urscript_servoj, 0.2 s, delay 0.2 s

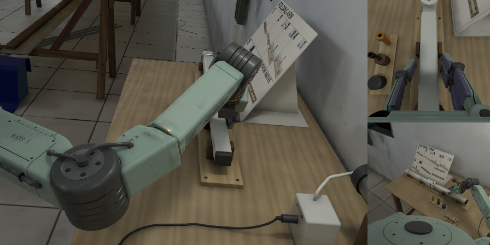R joints 38 91 -74 97 -65 73 -34, 722 245 67, -5 63 -78, 100 8 0, 50. Torso joints 580. Base. Camera 664 -642 513, -3 88 -47, 99 8 9
servoj([0.6554, 1.5949, -1.2876, 1.6963, -1.1317, 1.2775, -0.5972])
rq_move(150)
set_torso([0.580])
set_base([0.000, 0.000, 0.0000])

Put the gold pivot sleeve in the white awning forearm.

servoj([0.6036, 1.7099, -1.2595, 1.6494, -1.0945, 1.3686, -0.5472])
